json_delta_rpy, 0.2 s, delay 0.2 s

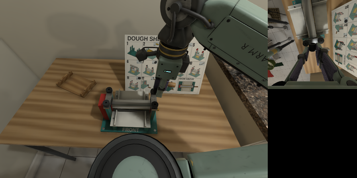R 474 -80 1031, 0 1 -100, 98 -21 -1, 21. Base. Head 2 52. Camera 231 2 1340, 62 2 -79, 3 -100 0

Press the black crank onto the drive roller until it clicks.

{"arm": {"position": {"x": 1.6, "y": -19.8, "z": -42.4}, "rotation": {"roll": -0.2, "pitch": -0.2, "yaw": 4.4}, "grip": 0.10}}
